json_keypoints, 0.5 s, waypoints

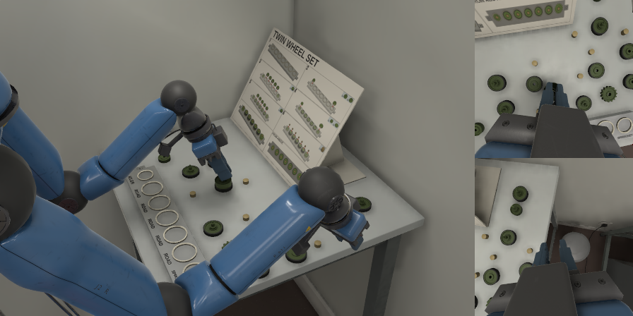R 648 -197 878, 48 13 -87, 26 -97 0, 24. L 536 116 885, 35 -15 -93, -42 -91 -1, 8. Base. Camera 131 -711 1596, 38 71 -59, 87 -49 -4
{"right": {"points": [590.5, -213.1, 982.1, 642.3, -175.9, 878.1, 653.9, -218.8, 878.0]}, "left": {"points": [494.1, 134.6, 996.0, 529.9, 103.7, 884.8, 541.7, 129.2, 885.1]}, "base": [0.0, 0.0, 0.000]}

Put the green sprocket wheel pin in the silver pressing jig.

{"left": {"points": [364.5, -4.1, 994.1, 401.4, -31.8, 882.9, 409.9, -13.7, 883.0]}, "base": [-0.1, 0.0, 0.000]}
